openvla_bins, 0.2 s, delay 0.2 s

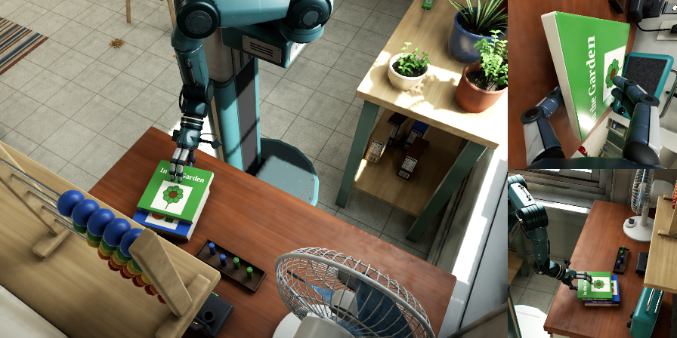R -188 19 1052, -20 98 6, -18 2 -98, 61, tips 0 -42 121, 10 33 123, -10 33 123. Camera 927, -3 -56 -83

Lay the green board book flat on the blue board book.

129 126 130 128 128 128 134 128 129 128 128 128 128 128 128 128
